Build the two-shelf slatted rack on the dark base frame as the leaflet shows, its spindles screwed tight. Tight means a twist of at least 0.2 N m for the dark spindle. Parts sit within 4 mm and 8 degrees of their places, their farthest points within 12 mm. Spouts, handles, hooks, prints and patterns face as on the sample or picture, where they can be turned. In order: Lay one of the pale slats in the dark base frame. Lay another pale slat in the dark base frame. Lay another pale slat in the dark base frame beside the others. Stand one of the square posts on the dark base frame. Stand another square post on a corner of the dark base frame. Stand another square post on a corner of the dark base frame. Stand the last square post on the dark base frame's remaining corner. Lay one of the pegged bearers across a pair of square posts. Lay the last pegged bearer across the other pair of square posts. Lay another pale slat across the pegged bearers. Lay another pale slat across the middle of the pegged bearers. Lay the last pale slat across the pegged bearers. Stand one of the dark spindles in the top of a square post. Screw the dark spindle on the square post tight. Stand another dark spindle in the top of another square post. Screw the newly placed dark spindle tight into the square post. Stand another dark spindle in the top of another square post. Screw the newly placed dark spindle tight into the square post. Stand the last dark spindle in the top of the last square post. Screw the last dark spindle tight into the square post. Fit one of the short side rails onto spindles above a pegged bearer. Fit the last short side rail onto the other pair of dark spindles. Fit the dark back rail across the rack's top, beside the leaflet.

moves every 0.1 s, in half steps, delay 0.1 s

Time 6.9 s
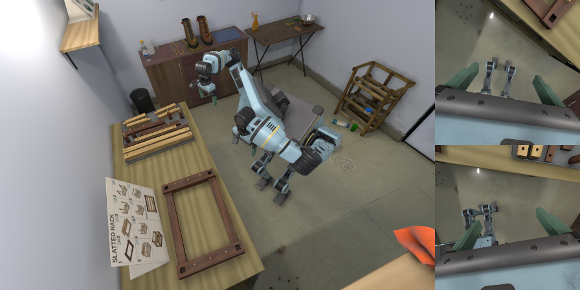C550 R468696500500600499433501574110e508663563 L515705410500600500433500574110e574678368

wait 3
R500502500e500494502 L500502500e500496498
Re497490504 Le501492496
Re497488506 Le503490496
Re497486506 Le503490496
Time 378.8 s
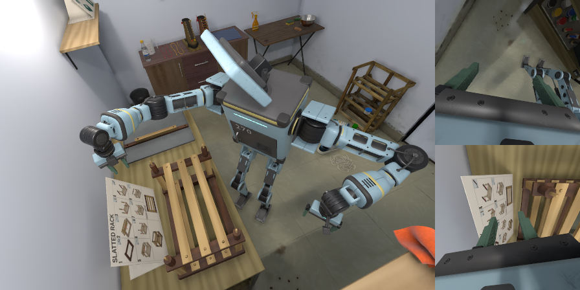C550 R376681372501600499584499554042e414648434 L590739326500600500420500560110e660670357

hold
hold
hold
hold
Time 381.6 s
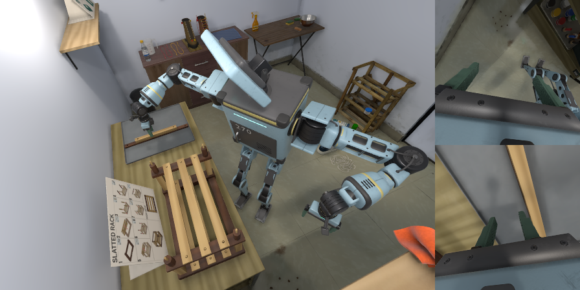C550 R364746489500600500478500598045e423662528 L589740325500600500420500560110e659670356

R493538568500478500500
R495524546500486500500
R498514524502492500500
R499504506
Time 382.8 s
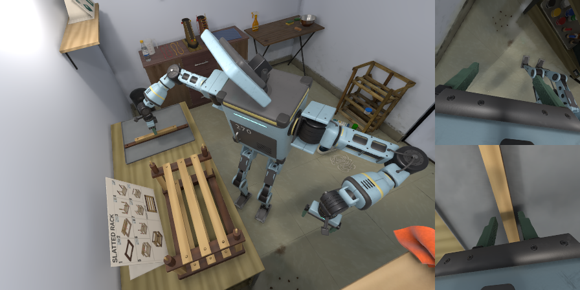C550 R362759502500600501464499593035e423664529 L589740325500600500420500560110e659670356

R500518500
hold
R500504500
hold
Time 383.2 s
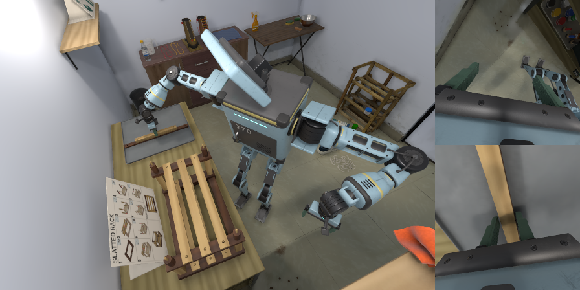C550 R362762502500600501464499593034e422665527 L589740325500600500420500560110e659670356

R500500500500500500466
hold
hold
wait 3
R503470494
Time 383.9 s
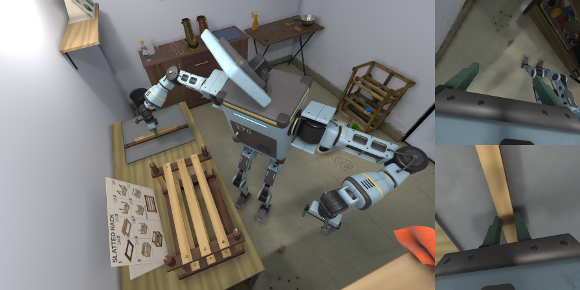C550 R362762502500600501464500593027e422665527 L589740325500600500420500560110e659670356

R510438485
R529424460
R548424431
R558424416500502500500
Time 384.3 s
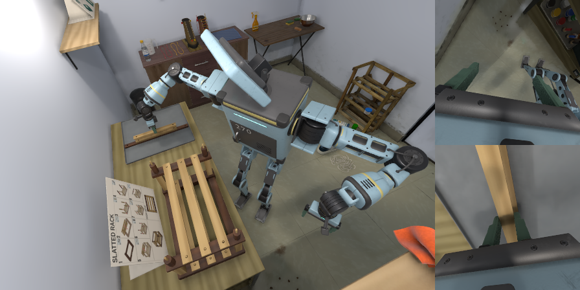C550 R365752498500600500464500593027e425662531 L589739325500600500420500560110e659670356

R561424413
R563424411e505502505
R563426411
R561426411
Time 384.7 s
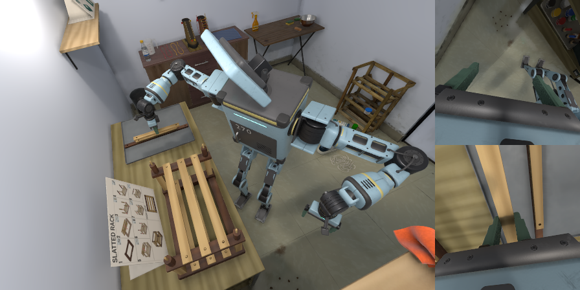C550 R378735479500600501465499594027e428660534 L589740325500600500420500560110e659670356

R561424409500502498500
R563426409
R563426411500500500500
R563426411
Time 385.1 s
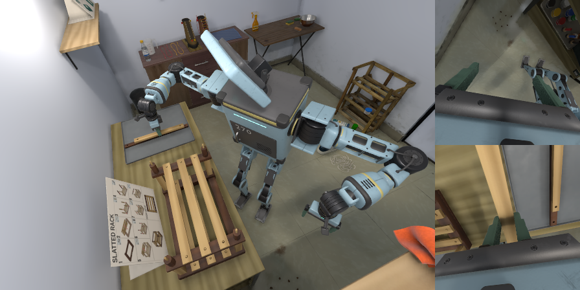C550 R393717457500600501466499594027e421662526 L589740325500600500420500560110e659670356

R561424411
R561426411500502500500
R561426411e450498407
R561426411e454490393
